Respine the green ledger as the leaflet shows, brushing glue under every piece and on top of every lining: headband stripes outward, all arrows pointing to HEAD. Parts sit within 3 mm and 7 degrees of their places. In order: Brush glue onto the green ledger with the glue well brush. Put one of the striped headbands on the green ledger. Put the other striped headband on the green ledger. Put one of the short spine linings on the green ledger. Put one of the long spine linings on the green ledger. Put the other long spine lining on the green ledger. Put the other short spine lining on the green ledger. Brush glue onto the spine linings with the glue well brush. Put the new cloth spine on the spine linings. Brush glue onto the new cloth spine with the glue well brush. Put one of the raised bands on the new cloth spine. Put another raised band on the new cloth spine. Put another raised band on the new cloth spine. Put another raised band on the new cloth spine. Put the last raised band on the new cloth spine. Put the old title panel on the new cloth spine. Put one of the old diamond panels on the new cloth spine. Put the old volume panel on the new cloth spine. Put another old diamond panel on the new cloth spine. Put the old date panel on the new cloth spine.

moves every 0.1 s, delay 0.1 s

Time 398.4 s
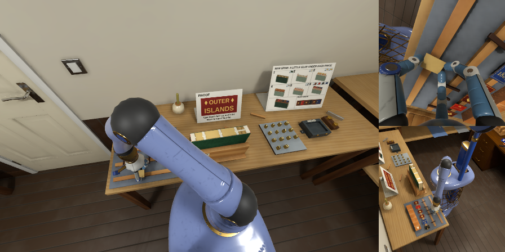C554 R435691319500600500483500599035t500451647i512507646m488507646e472560296 E490554

R514478504
R518477505
R520479506
R521480507
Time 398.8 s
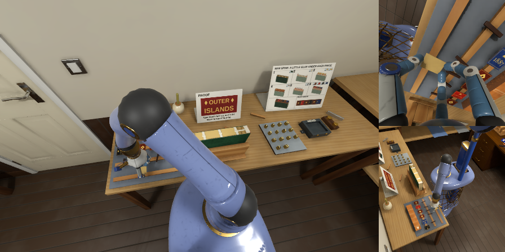C554 R441682321500600500483500599035t500451647i512506646m488507646e478554295 E490554

R521480507
R521479506
R520479506
R521480506
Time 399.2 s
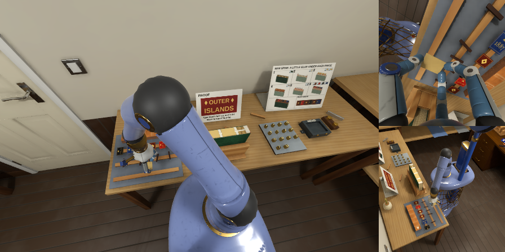C554 R449673323500600500483500599035t500451647i512506646m488507646e487547294 E490554

R521480507
R521479507
R521479506
R520480506
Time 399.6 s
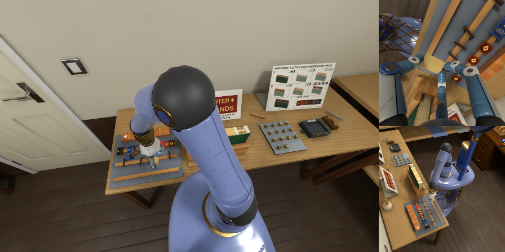C554 R458665326500600500483500599035t500451647i512506646m488507646e497541292 E490554

R521480506
R521480507
R521479507
R520480507
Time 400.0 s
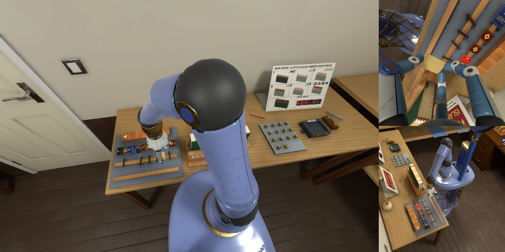C554 R467656329500600500483500599035t500451647i512506646m488507646e506536288 E490554

R520480507
R521480506
R521480506
R522482507
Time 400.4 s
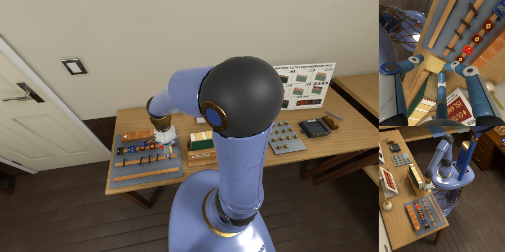C554 R475648331500600500483500599035t500451647i512506646m488507646e514533284 E490554

R523484508
R525486508
R526488508
R527491508
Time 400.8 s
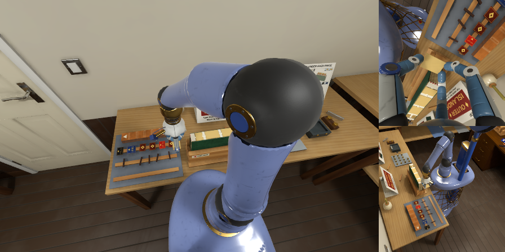C554 R485641334500600500483500599035t500451647i512506646m488507646e521531280 E490554

R528494509
R528496509
R528498509
R528499509
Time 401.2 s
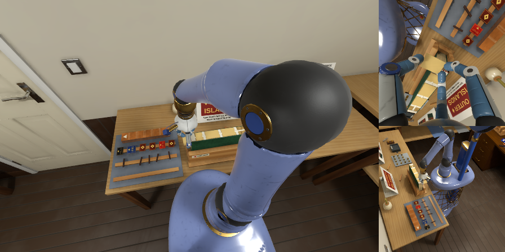C554 R497639338500600500483500599035t500451647i512506646m488507646e525530277 E490554

R528500509
R529500509500500500500
R529499508
R528499508
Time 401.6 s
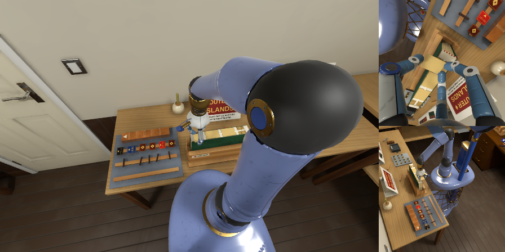C554 R509639341499600500483500599035t500451647i512506646m488507646e527530277 E490554

R528499509
R528500510
R529500509
R529500508
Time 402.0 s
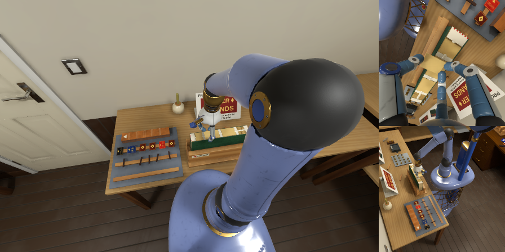C554 R521639345499600500483500599035t500451647i512506646m488507646e528530278 E490554

R529499509
R528499509
R528500509
R528500508
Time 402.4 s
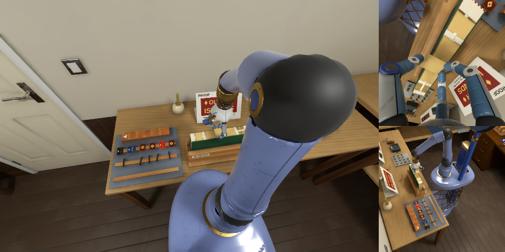C554 R533639349499600500483500599035t500451647i512506646m488507646e529531281 E490554

R528499509
R528499509
R529499509
R529500509
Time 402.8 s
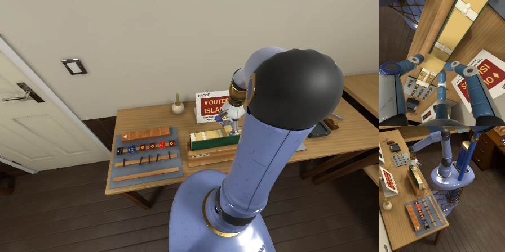C554 R545638352499600500483500599035t500451647i512506646m488507646e529532285 E490554

R528500509
R528500509
R527501508
R520507506e499505516
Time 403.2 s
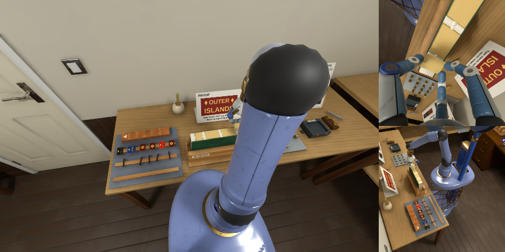C554 R557638356500600500483500599035t500451647i512506646m488507646e530533291 E490554

R512512504
R505510501
R502504500
hold
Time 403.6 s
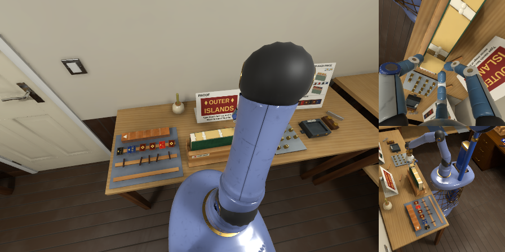C554 R561642357500600500483500599035t500451647i512506646m488507646e530535297 E490554

hold
R499504500500499500500
R499507500
R499508500
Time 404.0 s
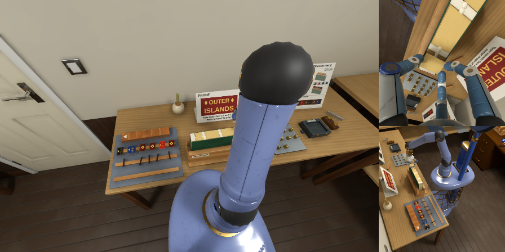C554 R561643357500600500482500598035t500451647i512506646m488507646e530535297 E490554

R499507500
R500505500
hold
Rt500502500i499500500m500499500
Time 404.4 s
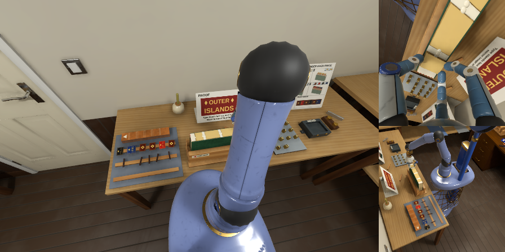C554 R561646357500600500482500598034t500451646i512506646m489506646e530536299 E490554

Rt500503500
hold
Rt500504500
R501500500
Rt500505499i501500500m499499500
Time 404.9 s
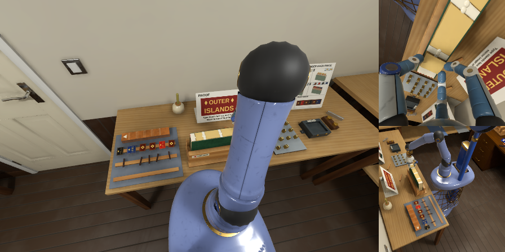C554 R561645357500600500482500598034t500452647i512507646m489507646e530536299 E490554

hold
hold
Rt500496500i501501500m499501500
Ri501500500m499500500
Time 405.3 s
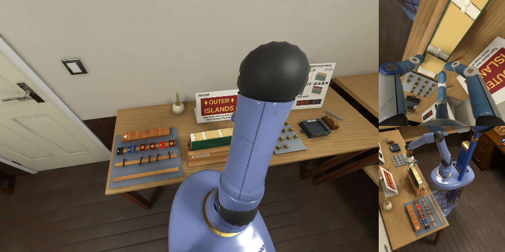C554 R561646357500600500482500598035t500452646i512508646m488507646e530536299 E490554

Rt500496500i502500500m498500500
Rt500496500
Rm499501500
Rt500497500i501501500m499501500
Ri502501500m499501500
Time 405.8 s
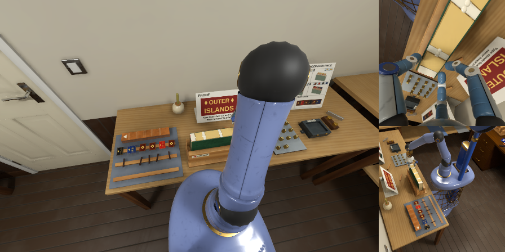C554 R561646357500600500482500598042t500446646i514508646m486508646e530536299 E490554

Rm498501500
Rt500499500i502501500
Rm498501500
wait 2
R499490501t500514497i513507489m487507489
R497482503t500524488
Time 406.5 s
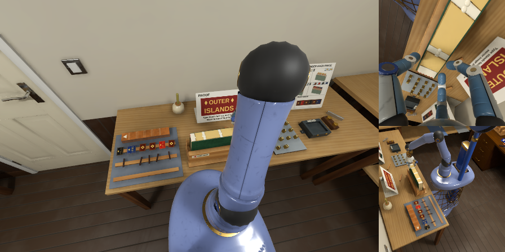C554 R561645357500600500482500598047t500445646i517510646m483510646e530536299 E490554

R485484513501500500500
R471493524501500501500i503502495m496502495
R462499533502500501500t500503497
R460503534503500501500
